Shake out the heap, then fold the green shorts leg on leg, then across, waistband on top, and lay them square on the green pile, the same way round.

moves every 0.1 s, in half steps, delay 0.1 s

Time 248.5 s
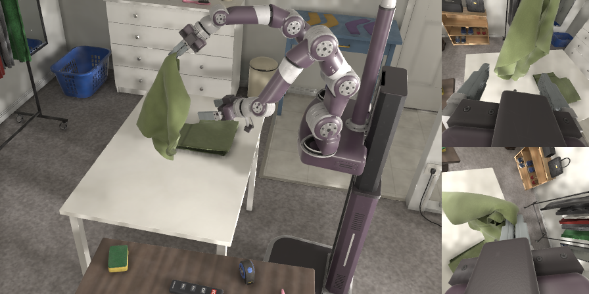C536 R458676633426567488434433532007e569645652 L494708595421538549553500585094e580630571

hold
hold
hold
hold
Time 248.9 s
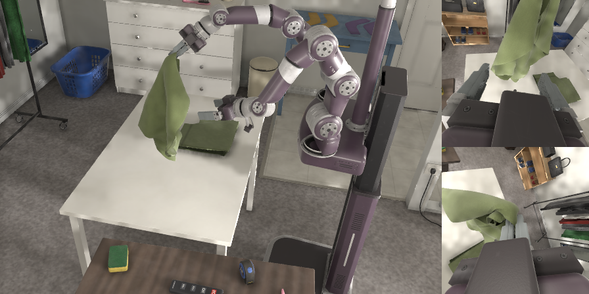C536 R458676633426567488434433532007e569645652 L494708595421538549553500585094e580630571

hold
hold
hold
hold
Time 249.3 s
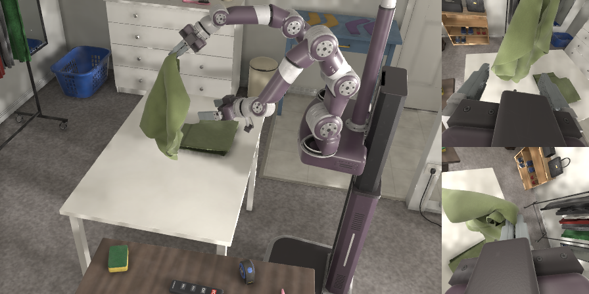C536 R458676633426567488434433532007e569645652 L494708595421538549553500585094e580630571

hold
hold
hold
L499494513500498500497
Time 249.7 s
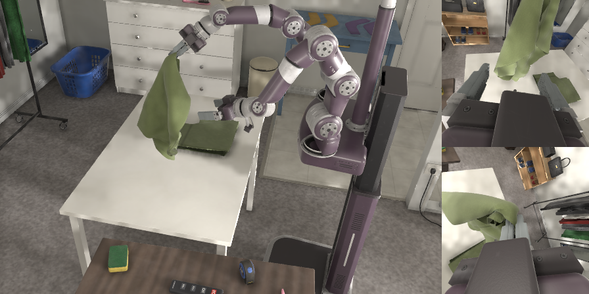C536 R458676633426567488434433532007e569645652 L494708595421538549553500585094e580630571

L496490524501496503492e496496509
L490486539501494503500e496496514
L484486548501492503494e497500518
R504496502 L481486550501490503500e494504519
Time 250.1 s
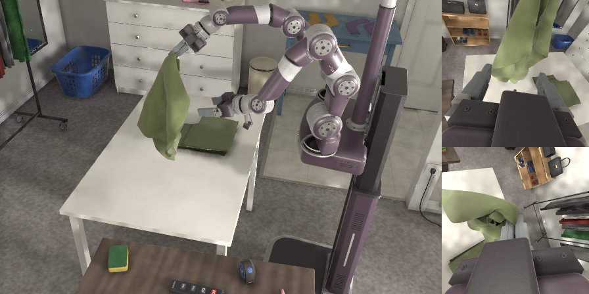C536 R458676633426567488434432532007e569645652 L492707600420537547551500586086e580629572

L478488547501490503495
L476492542501492503500
Re502500501 L474494535502492501497e492518514
Re500498500 L476494525502494501500e510532507
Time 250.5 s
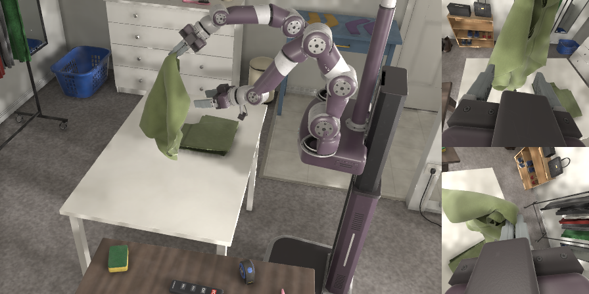C536 R458676633426567488434433532007e569645652 L487705609416535542545500589075e578630576

L488496512e513528499
hold
hold
hold
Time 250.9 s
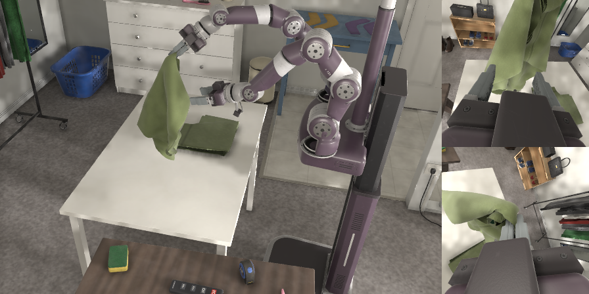C536 R458676633426567488434433532007e569645652 L483705612415535540542500591072e579635577

hold
L504498502
hold
hold
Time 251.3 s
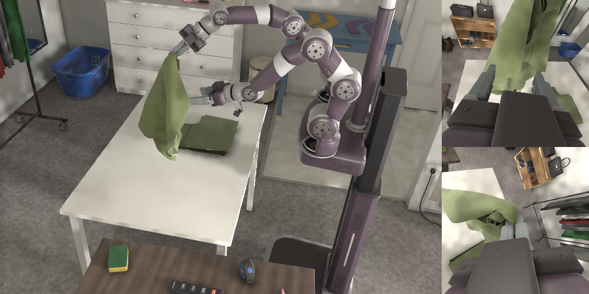C536 R458676633426567488434433532007e569645652 L483705612415535540542500591072e579635577

hold
hold
hold
hold
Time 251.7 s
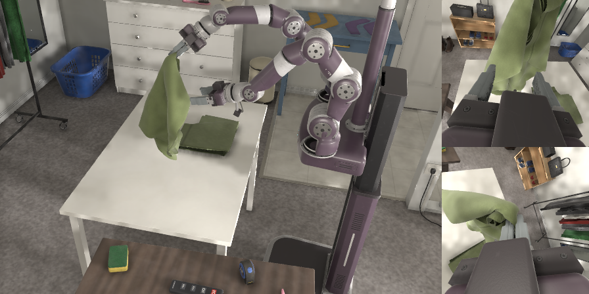C536 R458676633426567488434433532007e569645652 L483705612415535540542500591072e579635577

hold
hold
hold
hold
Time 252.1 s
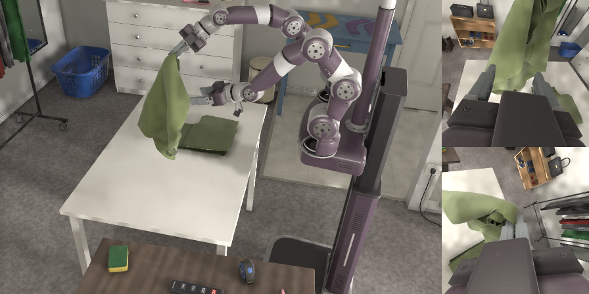C536 R458676633426567488434433532007e569645652 L483705612415535540542500591072e579635577

hold
hold
hold
hold
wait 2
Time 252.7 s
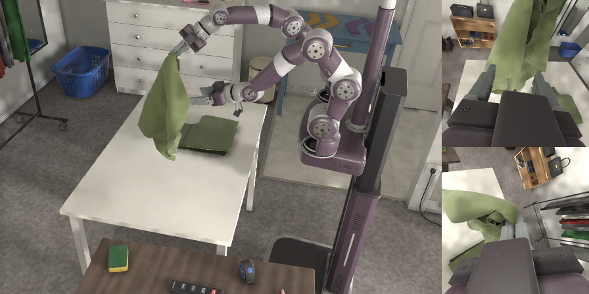C536 R458676633426567488434433532007e569645652 L483705612415535540542500591072e579635577

hold
hold
hold
hold
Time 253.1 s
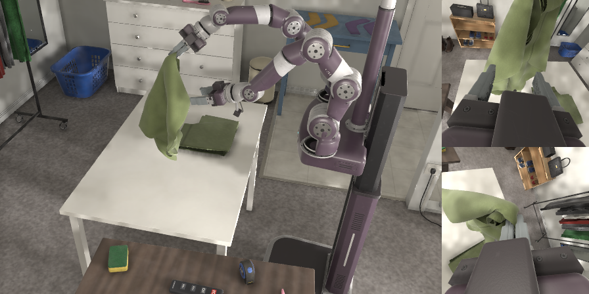C536 R458676633426567488434433532007e569645652 L483705612415535540542500591072e579635577

hold
hold
hold
hold
hold
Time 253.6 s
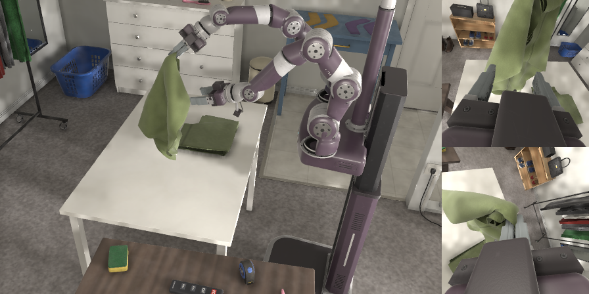C536 R458676633426567488434433532007e569645652 L483705612415535540542500591072e579635577

hold
hold
hold
hold
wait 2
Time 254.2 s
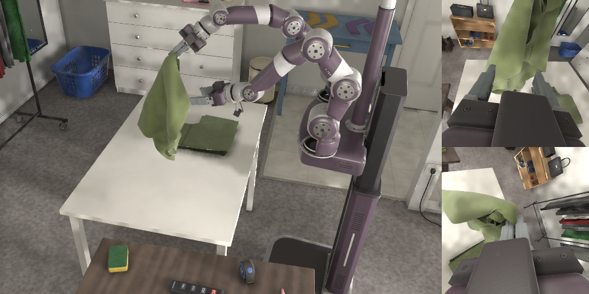C536 R458676633426567488434433532007e569645652 L483705612415535540542500591072e579635577

hold
hold
hold
hold
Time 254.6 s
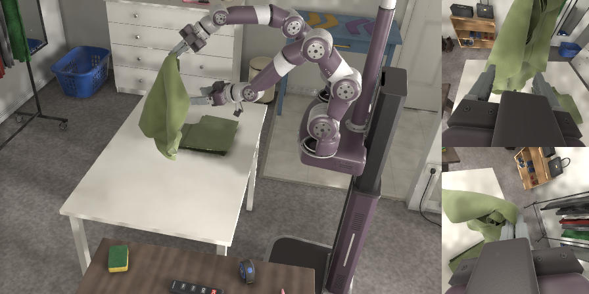C536 R458676633426567488434433532007e569645652 L483705612415535540542500591072e579635577

hold
hold
hold
hold
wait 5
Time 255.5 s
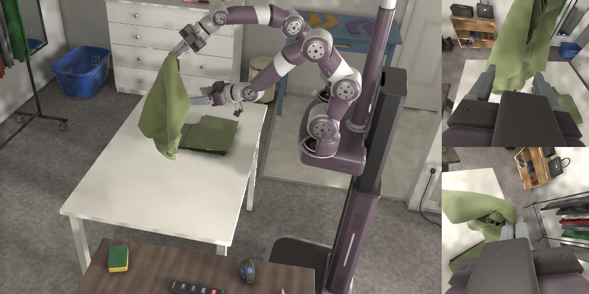C536 R458676633426567488434433532007e569645652 L483705612415535540542500591072e579635577

hold
hold
hold
hold
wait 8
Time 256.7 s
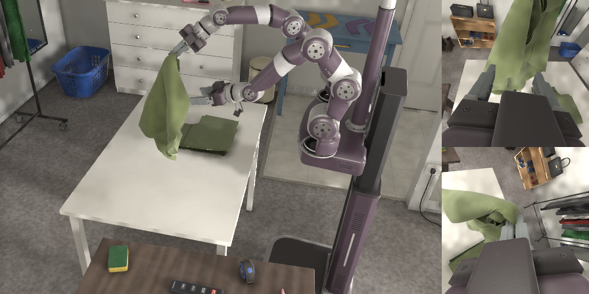C536 R458676633426567488434433532007e569645652 L483705612415535540542500591072e579635577

hold
hold
hold
L496498505499502497503
L485500509498504495507
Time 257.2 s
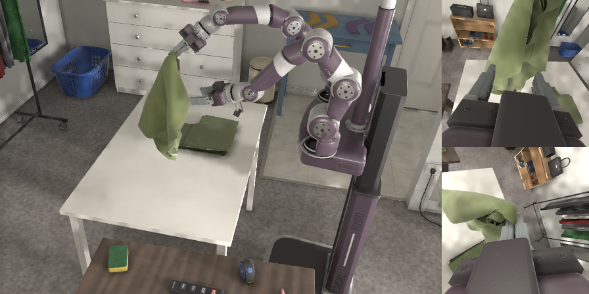C536 R458676633426567488434433532007e569645652 L483705612415535540542500591072e579635577

L475500513495508491500
L468500514494510489500
L466502514493508491500
L465504516495504491500
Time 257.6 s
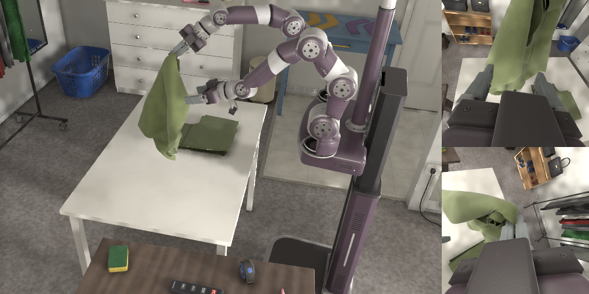C536 R458676633426567488434432532007e569645652 L478705615419541543547500588079e574634578

L466506518496502494500
L470506520496500494500
L477506518
L484506513499500497500
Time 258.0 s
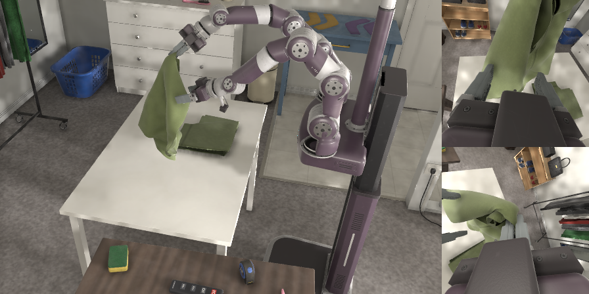C536 R458676633426567488434432532007e569645652 L470707618423547543549500587079e567635580

L493502506
hold
hold
hold
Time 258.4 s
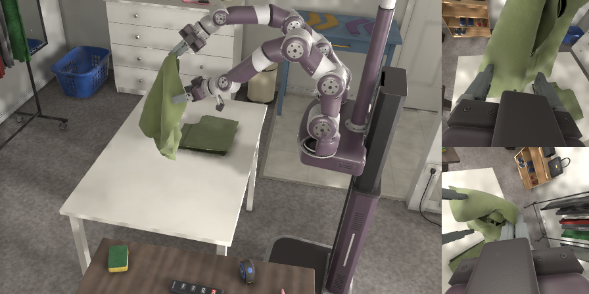C536 R458676633426567488434433532007e569645652 L467708619423548543549500587079e564636581

hold
L504498502500500500485
hold
hold
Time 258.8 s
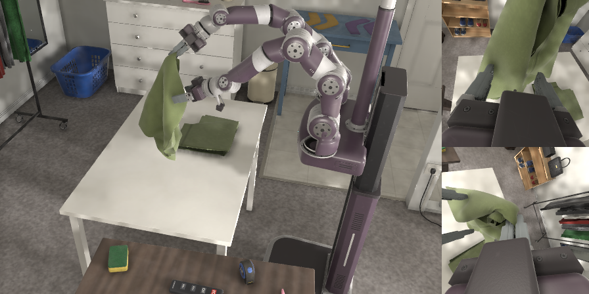C536 R458676633426567488434433532007e569645652 L467708619423548543549500587065e564636581

hold
L502498501499500502484
hold
L504496502500500500500
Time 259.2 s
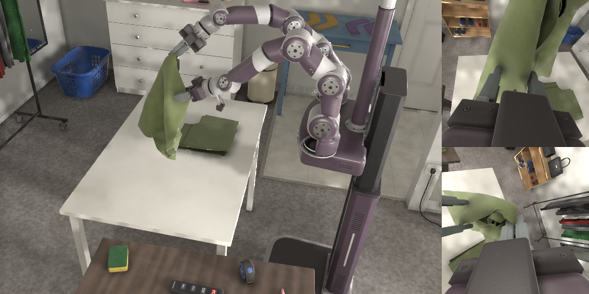C536 R458675633426567488434433532007e569645652 L467708619423548543549500587048e564637581

L504496502
hold
hold
L504498502500500500490
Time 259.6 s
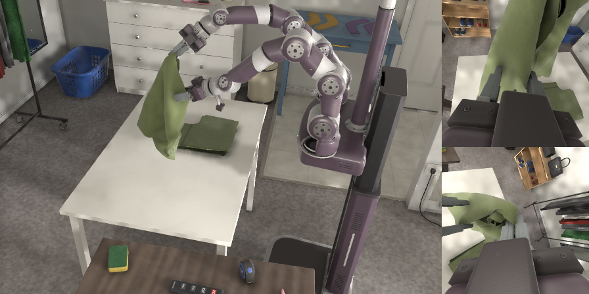C536 R458676633426567488434433532007e569645652 L467708620423548543549500587048e564636581

L504498502500500500490
L504498502500500500494
hold
hold
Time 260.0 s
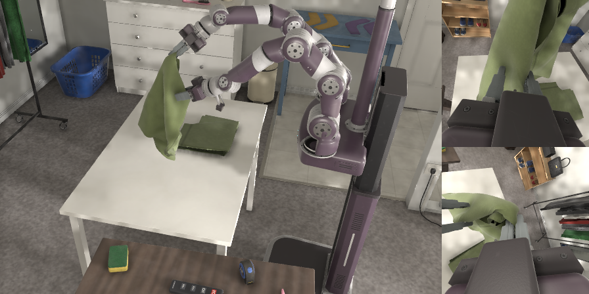C536 R458676633426567488434433532007e569645652 L467708620423548543548500587032e564636581

hold
L503498499500500500490
L503498499500500500490
L504498502499500502494
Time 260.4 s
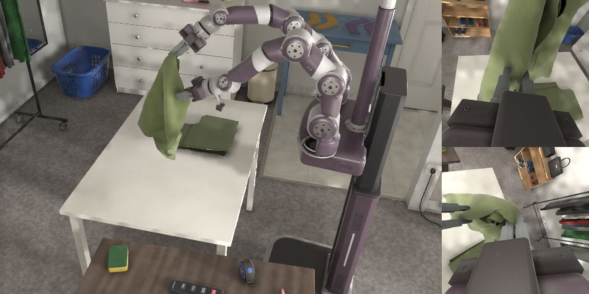C536 R458676633426567488434433532007e569645652 L467708620424548543549500587022e564636581

hold
L504496502500500500500
hold
hold
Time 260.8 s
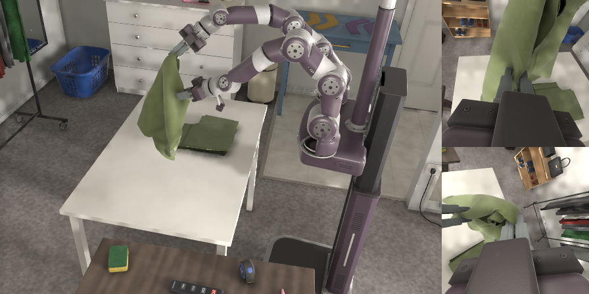C536 R458676633426567488434433532007e569645652 L467708620423548543548500587016e565637581

hold
L504498502500500500492
L504498502500500500492
L504498502500500500493
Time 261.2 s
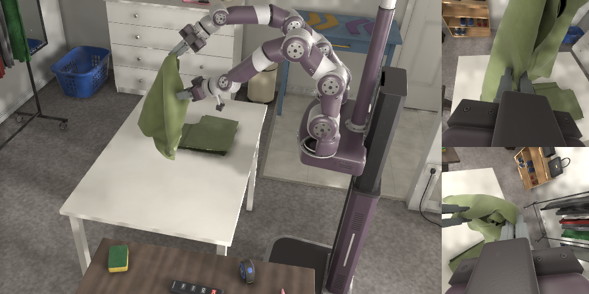C536 R458676633426567488434433532007e569645652 L467708620423548543548500587015e564636581

hold
hold
hold
hold
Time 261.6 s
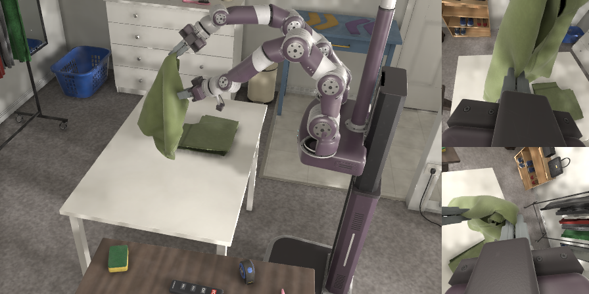C536 R458676633426567488434433532007e569645652 L467708620423548543548500587007e564636581

hold
hold
hold
hold
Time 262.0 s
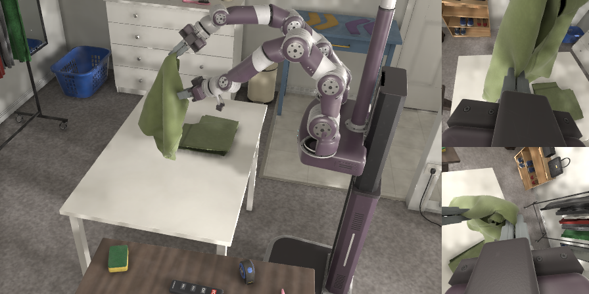C536 R458676633426567488434433532007e569645652 L467708620423548543548500587007e564636581

hold
hold
hold
hold
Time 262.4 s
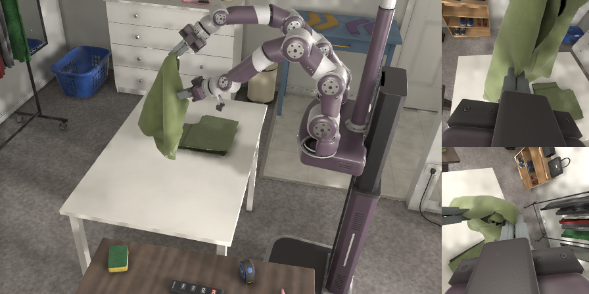C536 R458676633426567488434433532007e569645652 L467708620423548543548500587007e564636581

hold
hold
hold
hold
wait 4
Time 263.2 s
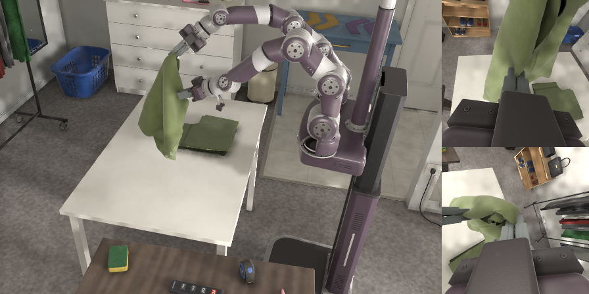C536 R458676633426567488434433532007e569645652 L467708620423548543548500587007e564636581

hold
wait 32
L501490487494502504500
L497482472489506506500
L495472456482510507500
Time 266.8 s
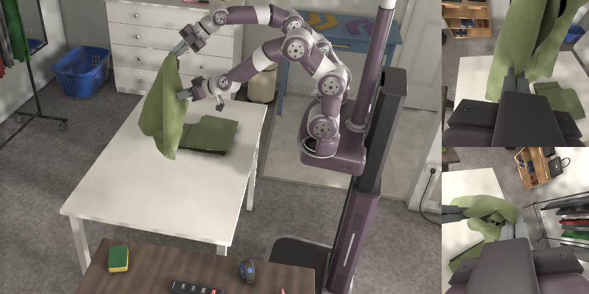C536 R458676633426567488434433532007e569645652 L467707618423548542549503587007e565636580

L492464447476512509500
L491458444475514513500
L490456448475514513500
L489454454473514512500
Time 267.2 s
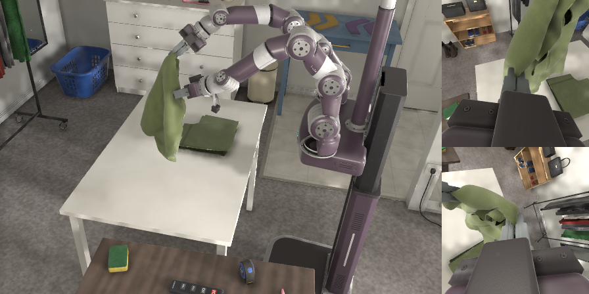C536 R458675633426567488434432532007e569645652 L465700607424549542557520580007e566633576

L489452460473514512500
L487450464473514512500
L488448467472514514500
L488448467470516513500
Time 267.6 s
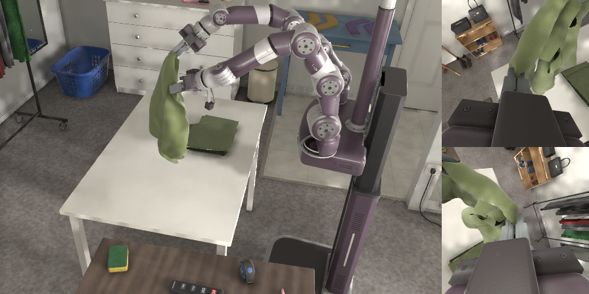C536 R458675633426567488434432532007e569645652 L462690598424551540562540568007e568629574

L487446470471516512500
L485442474471516512500
L485442478473514512500
L489452485477512512500
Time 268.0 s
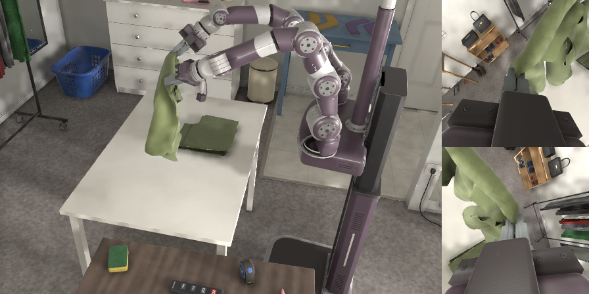C536 R458675633426567488434432532007e569645652 L458679592424552538565558550007e569628572

L492464492483508508500
L497478497491504505500
hold
L504496502
